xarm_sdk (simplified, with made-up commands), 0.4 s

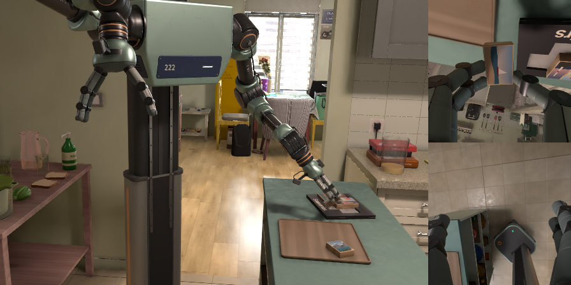R 417 -374 473, 31 -12 -94, -67 -73 -13, 126, tips 0 -75 146, 12 74 147, -12 74 147. L 335 469 99, 50 42 -76, -76 63 -15, 30, tips 0 24 145, 12 -24 147, -12 -22 146. Base. Camera 1240 -736 619, -78 58 -23, 59 80 3
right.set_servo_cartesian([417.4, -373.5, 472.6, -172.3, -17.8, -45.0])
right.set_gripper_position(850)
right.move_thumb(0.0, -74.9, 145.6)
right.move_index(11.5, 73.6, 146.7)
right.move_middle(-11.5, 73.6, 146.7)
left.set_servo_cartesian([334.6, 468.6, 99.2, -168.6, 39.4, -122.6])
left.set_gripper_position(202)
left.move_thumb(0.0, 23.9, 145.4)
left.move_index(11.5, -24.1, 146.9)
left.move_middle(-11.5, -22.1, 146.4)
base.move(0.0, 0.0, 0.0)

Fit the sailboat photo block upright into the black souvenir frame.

right.set_servo_cartesian([417.5, -373.2, 472.7, -172.3, -17.9, -45.0])
left.set_servo_cartesian([324.5, 483.5, 92.6, -181.9, 32.8, -143.7])
left.set_gripper_position(104)
left.move_thumb(0.0, 13.9, 142.6)
left.move_index(11.5, -14.5, 144.6)
left.move_middle(-11.5, -14.3, 144.4)
base.move(-0.2, 0.1, 0.0)
